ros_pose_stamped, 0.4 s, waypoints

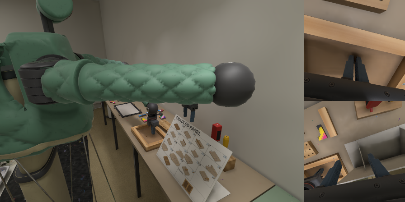R 722 -46 1061, -1 0 -100, 3 -100 0, 66. L 571 214 834, 0 0 -100, 16 -99 0, 6. Base. Camera 250 -824 1515, 27 89 -36, 95 -31 -3
right_pose: {position: {x: 0.7222, y: -0.0458, z: 1.0612}, orientation: {x: 1.000, y: 0.016, z: -0.004, w: 0.001}}
right_gripper: {position: 0.0659}
left_pose: {position: {x: 0.5715, y: 0.2143, z: 0.8337}, orientation: {x: 0.997, y: 0.079, z: 0.000, w: 0.002}}
left_gripper: {position: 0.0063}
base: {forward: 0.0000, left: 0.0000, turn_left: 0.000}

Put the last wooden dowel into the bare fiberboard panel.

right_pose: {position: {x: 0.7222, y: -0.0457, z: 1.0612}, orientation: {x: 1.000, y: 0.011, z: -0.003, w: -0.001}}
left_pose: {position: {x: 0.5716, y: 0.2148, z: 0.8237}, orientation: {x: 0.997, y: 0.076, z: -0.001, w: -0.001}}
left_gripper: {position: 0.0003}
